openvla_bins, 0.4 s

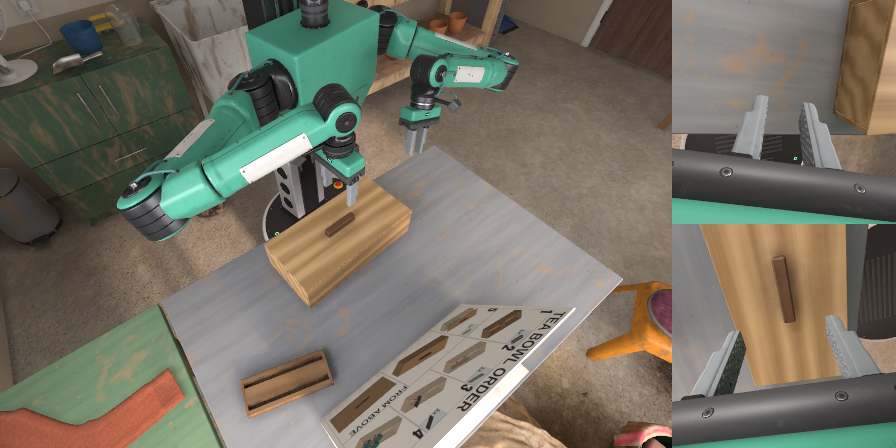R 8 -76 772, 3 60 80, -66 -59 47, 70. L 223 -212 976, -5 83 55, -81 29 -51, 28. Base. Camera 800, -3 -60 -80

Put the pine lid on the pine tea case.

done
